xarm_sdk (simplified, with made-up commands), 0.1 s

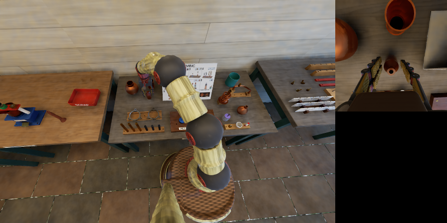R 656 313 58, 0 0 -100, 0 -100 0, 56. Base. Camera 44 192 871, 46 -3 -88, -6 -100 0
arm.set_servo_cartesian([655.8, 313.5, 57.6, 179.9, 0.0, 0.1])
arm.set_gripper_position(363)
base.move(0.0, 0.0, 0.0)

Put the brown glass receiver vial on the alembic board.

arm.set_servo_cartesian([654.9, 313.4, 50.5, 180.0, -0.2, 0.1])
base.move(-0.1, 0.0, 0.0)
